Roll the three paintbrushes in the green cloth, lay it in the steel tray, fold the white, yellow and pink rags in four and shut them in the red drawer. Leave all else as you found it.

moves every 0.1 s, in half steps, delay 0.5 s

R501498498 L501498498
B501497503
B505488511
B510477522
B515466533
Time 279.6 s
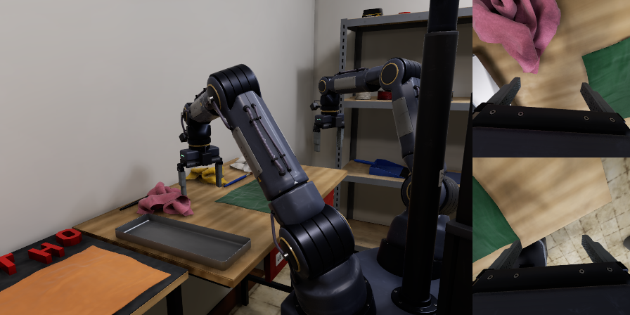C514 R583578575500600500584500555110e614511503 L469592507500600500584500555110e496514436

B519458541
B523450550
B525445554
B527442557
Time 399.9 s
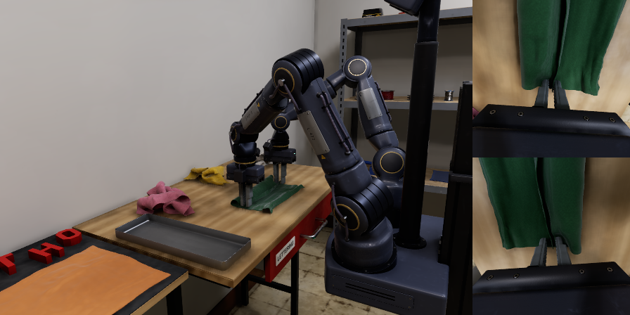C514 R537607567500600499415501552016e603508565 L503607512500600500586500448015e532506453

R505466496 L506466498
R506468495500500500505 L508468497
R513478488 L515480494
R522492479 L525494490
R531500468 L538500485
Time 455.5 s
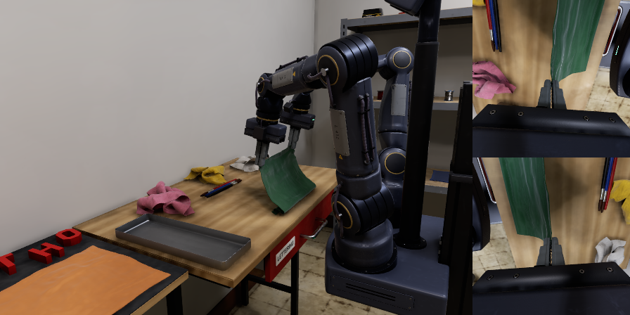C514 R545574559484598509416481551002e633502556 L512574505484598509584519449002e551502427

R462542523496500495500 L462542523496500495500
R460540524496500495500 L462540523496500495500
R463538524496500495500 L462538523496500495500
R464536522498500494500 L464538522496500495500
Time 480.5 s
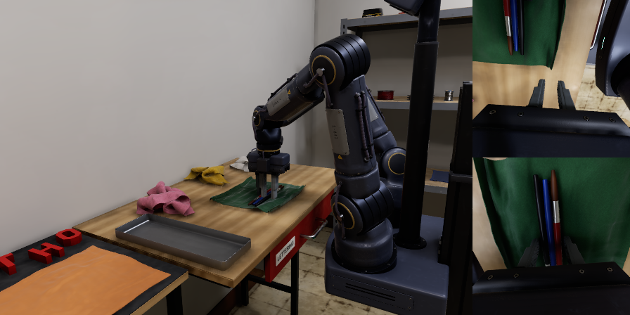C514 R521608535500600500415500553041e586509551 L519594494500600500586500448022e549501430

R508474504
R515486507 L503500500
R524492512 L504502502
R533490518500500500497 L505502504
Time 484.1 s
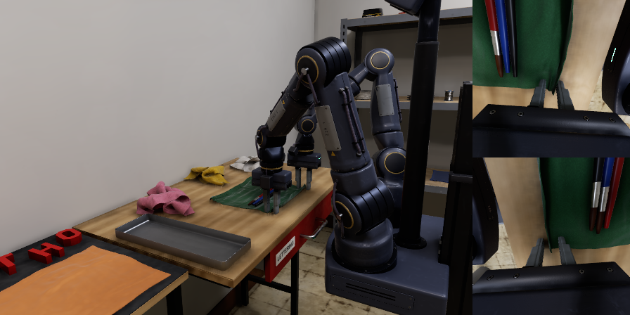C514 R556609553500600499414500552022e618502558 L522609501500600500586500448019e544501443

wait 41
R502500499500500500494 L502500499500500500494
hold
hold
hold
hold
hold
R502500499500502500495 L502500499500500500496
hold
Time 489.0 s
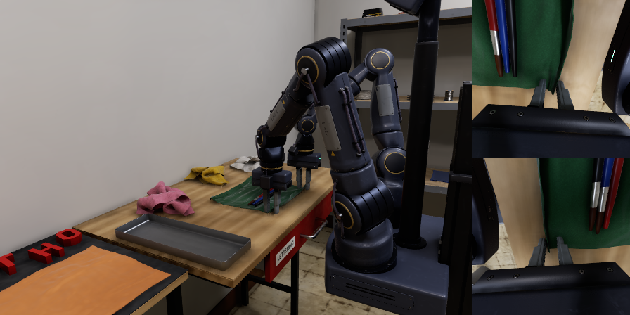C514 R556609553500600499414500552014e618502558 L522609501500600500586500448014e544501443

R502502499500500500497 L502500499500500500497
hold
R502502499500500500497 L502500499500500500497
hold
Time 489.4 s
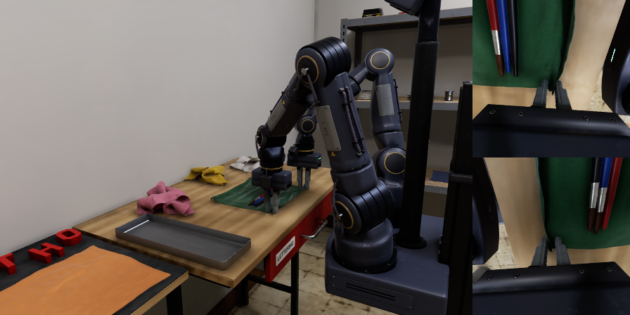C514 R556609553500600500414500552009e618502558 L522609501500600500586500448009e544501443

hold
R502502499502500499504 L502500499500500500504
hold
hold
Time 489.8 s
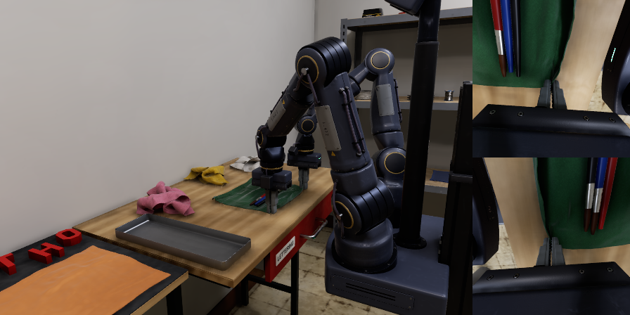C514 R556609553500600499415500552002e618502558 L522609501500600500586500448003e544501443

hold
hold
hold
hold
R498490501496500495500 L500490500496500495500
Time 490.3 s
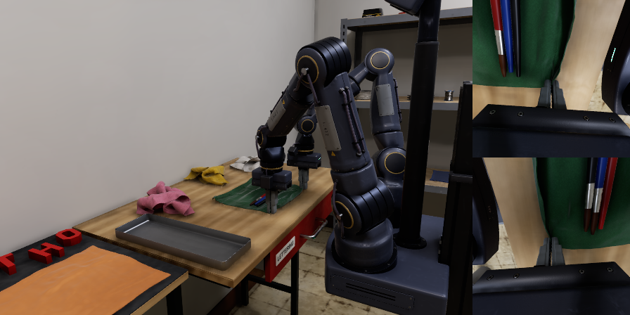C514 R556609553500600500415500552003e618502558 L522609501500600500586500448003e544501443

R496480505494500492500 L496480501494500492500
R493476508494500492500 L492476503493500490500
R490474507493500490500 L491476504495500489500
R486474508492500486500 L488476507492500486500
R483476510490500483500 L483476507490500483500
R479482515487500479500 L478480511489500481500
R477486516487500479500 L475486513489500481500
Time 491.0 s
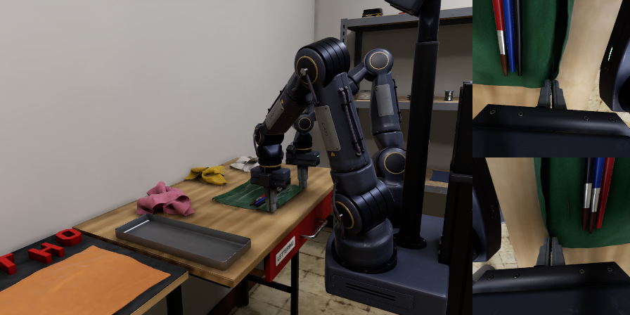C514 R556607554503600498415504552003e617502558 L521607501503600498586496448003e543502444

R475494516489498481500 L473494514486500481500
R473498517489500481500e434522508 L473498514486500481500
R471502518489500481500 L472502516489500481500
R473502517489500481500 L472502516489500481500
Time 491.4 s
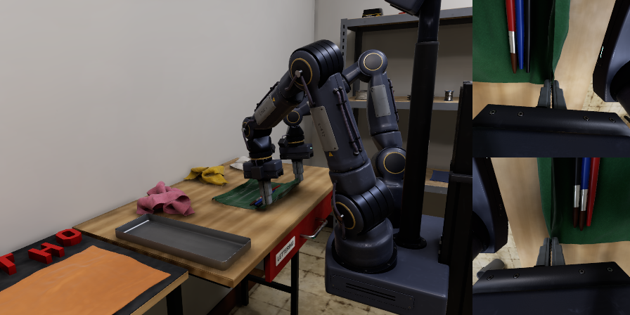C514 R552602556513599491416516552003e612503559 L518602502513599492584484449003e540503447

R475506516490500483500 L473504514490500483500
R475508516491500484500 L475508516491500484500
R478510514492500486500 L477510512491500487500
R482512513493500488500 L479512513492500489500
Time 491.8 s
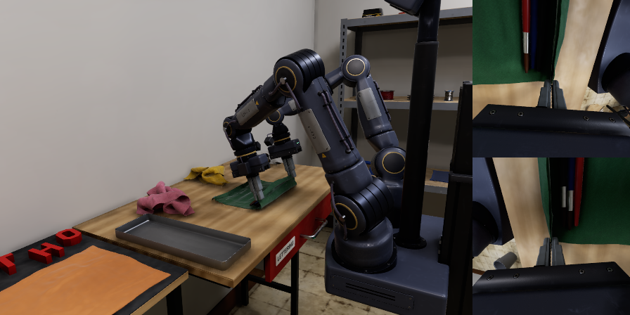C514 R547600560528594482419533549003e599508562 L512600506528594483581467451003e532507458

R490508507497500492500 L489508505495500494500
hold
R502498499
L502498499
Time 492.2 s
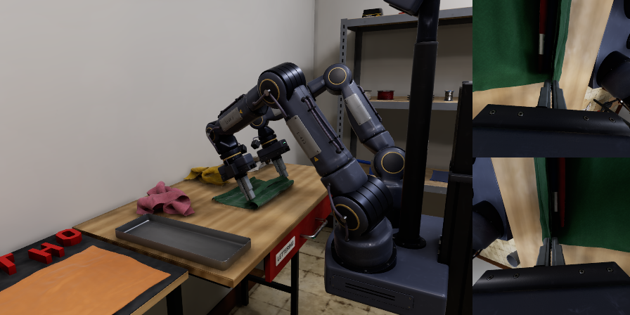C514 R540601563540588475425547546003e586514565 L506601510540588476576453454003e524514467

L500500500
R500506500498500497500 L498506501498500497500
R498512501496500495500 L496512501496500495500
R498512501496500495500 L494512502496500495500
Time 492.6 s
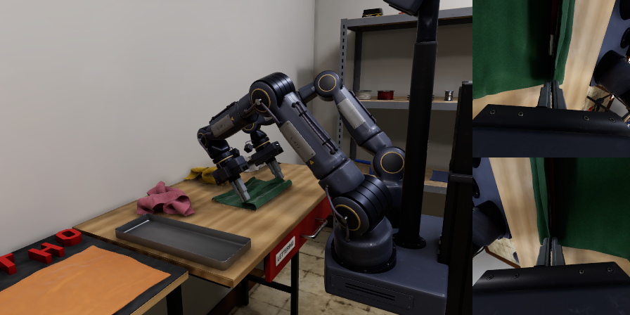C514 R537603565545585472428553544003e580519567 L503603511545585473573447456003e520518472

R500506500496500495510 L498506501496500495510
R501502502 L500502500
hold
hold
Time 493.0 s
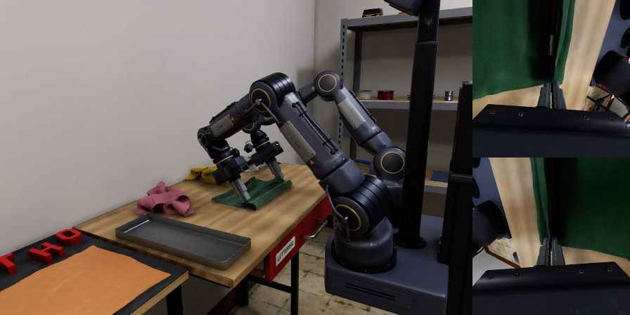C514 R537603565546584472428554544003e579519567 L503603511546584472572446457003e520519472

hold
hold
R500498497502498499497
hold
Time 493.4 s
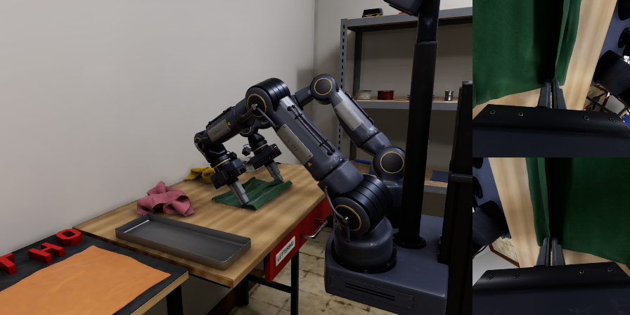C514 R537605566548582469430557543003e577522568 L502605512549582470570443458003e518522475

R502498499500500500500
R503500500500500500509
hold
R502498499500500500500
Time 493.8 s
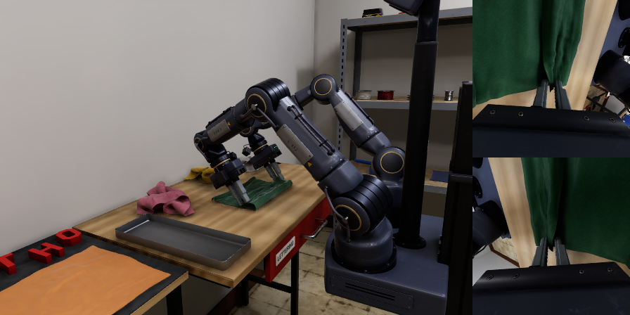C514 R537605566549582470430557543013e577522568 L502605512549582470571443458013e518522475

hold
hold
hold
hold
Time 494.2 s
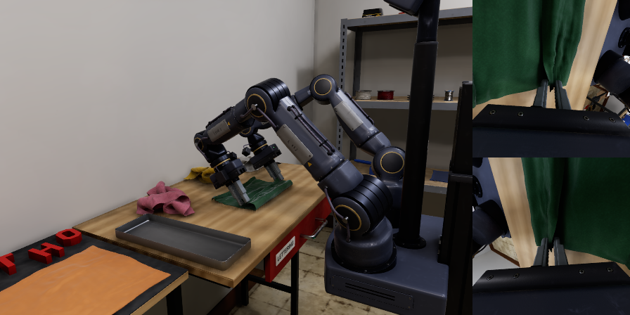C514 R537605566549582470430557542009e577522568 L502605512549582470571443458013e518522475

hold
R502500499
hold
hold
L500500497
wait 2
L502498499
R500498500
R495492504 L497492502
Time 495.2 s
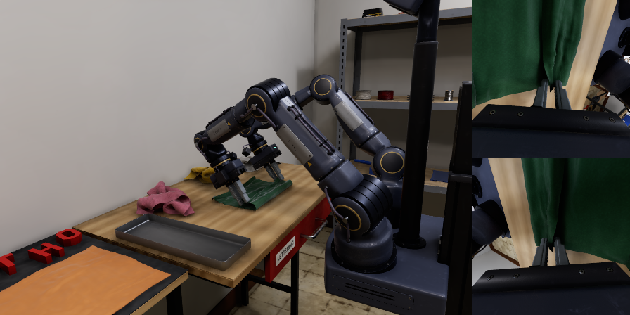C514 R537605566549582470430557542012e577522568 L502605512549582470571443458013e518522475

R490488507 L489488505
R487486509 L483486507500500500497
R483484510501500502503 L481484509501500502510
R479482513504500509500 L481482511506500508500
R478480514510500517506 L478480514510500517505
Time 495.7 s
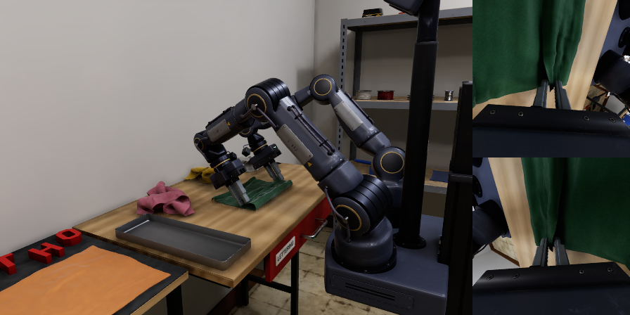C514 R537605566549582470430558542012e577522568 L502605512549582470571443458013e518522475

R473478514514500522500 L476478515514500522500
R472478516515500524500 L475478516515500524511
R470482517514500522500 L473484517514500522500
R470488517514500522504 L473488520514500522500
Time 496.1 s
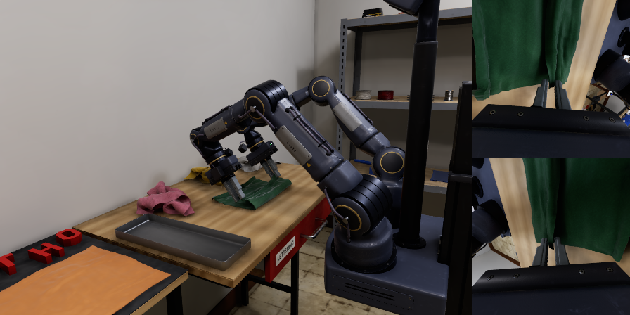C514 R533602568548583471429556543012e575523568 L498602514548583471571444457013e517523476

R469494518515500524500 L471494518515500524504
R470496517515500524500 L471496518515500524504
R472498516513500525500 L473498517515500524500
R470500517513500525503 L473500517513500525500
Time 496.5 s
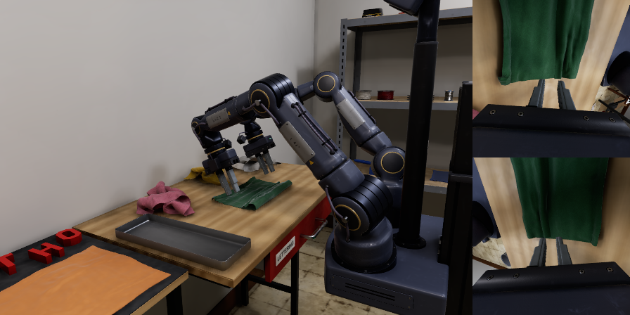C514 R527598572534592479422540548018e579520566 L492598517534592480579461453020e520519473

R469502515515500524500 L476500518513500525500
R472502516514500522500 L474502519514500522500
R484500509508500514500 L484500509509500513500
hold
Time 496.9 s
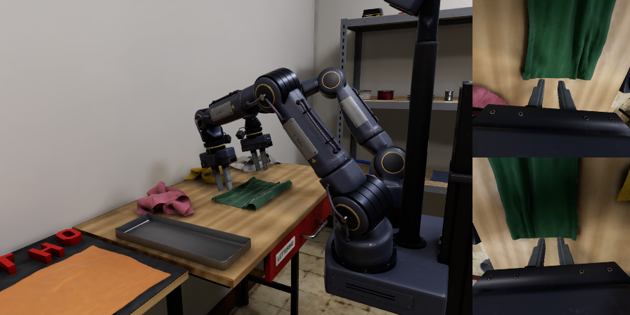C514 R520597576518598489416521551022e582517565 L486597522517598490584480449024e523516470

hold
hold
R522500466500502500514 L542500499500500500515
R543500434500502500528 L582500500500502500529
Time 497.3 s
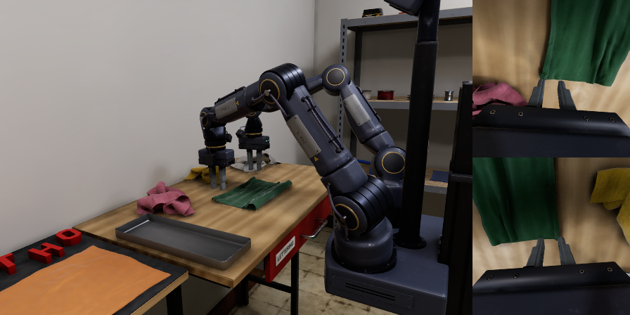C514 R514597579501600499414502552025e586514564 L480597526501600499586499448024e526513468

R551498421 L599498497e545472484
R547500429500502500538 L589502497500502500540
R542504435 L580504498500500500539
R538506443500500500523 L570504498500500500538
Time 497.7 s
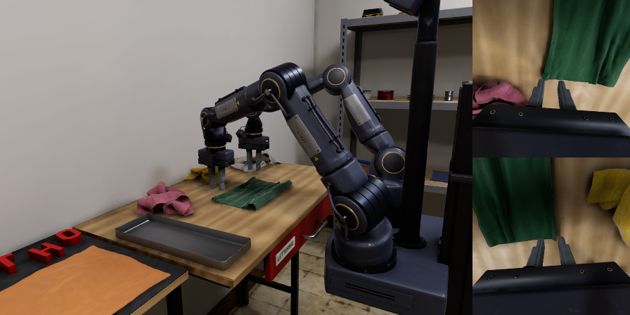C514 R515598577500600499415501552025e588513563 L483598526500600500586500449024e527512467

R532506452500500500500 L559506499500502500500
R526506461500502500514 L549506499500502500523
R517506473 L534506500
R511506482 L522508499
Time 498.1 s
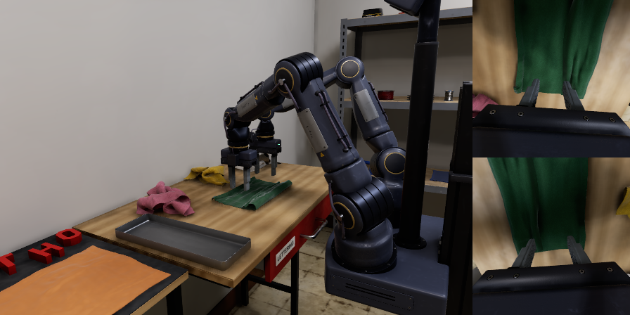C514 R525598561500600500415500553066e596507558 L502598525500600500585500448056e536506463

R506510491 L509510499
R502516496 L503514498
R500520500 L502520499
R503524500 L502524499
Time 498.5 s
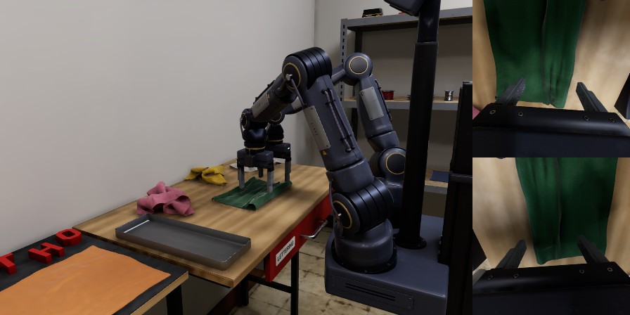C514 R530600553500600500416500554094e600505556 L512599525499600500585501447094e539505461

R502528499 L502528499
R502528499 L502528499
R500516500 L500516500
R502504499
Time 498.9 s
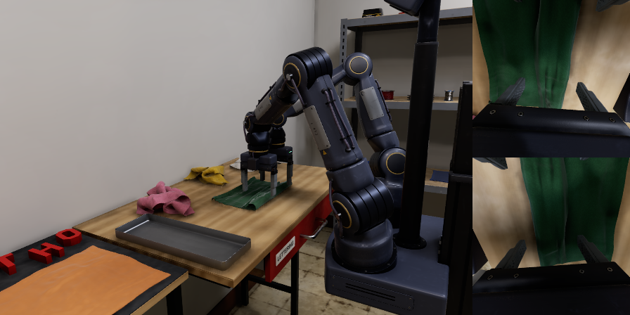C514 R531602552500600500416500554094e599505556 L514602525500600500585500447094e540505462

hold
hold
R503498498500500500495 L503498498500500500495
R505498496 L505498496
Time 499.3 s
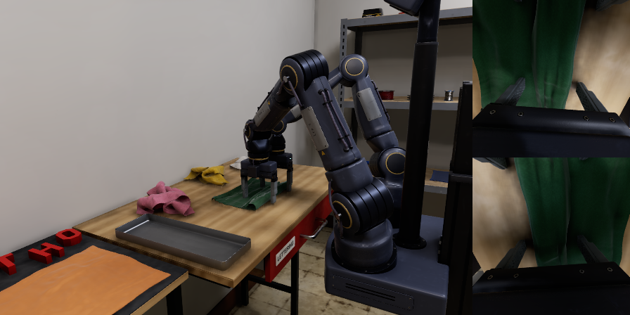C514 R531608552500600500416500554094e596506556 L514608525500600500585500447094e538506464

R505498496 L506498495
R505498496 L506500495
R505498496 L505500496500500500495
R506498495500500500495 L505498496
R506500495 L508498497500500500495
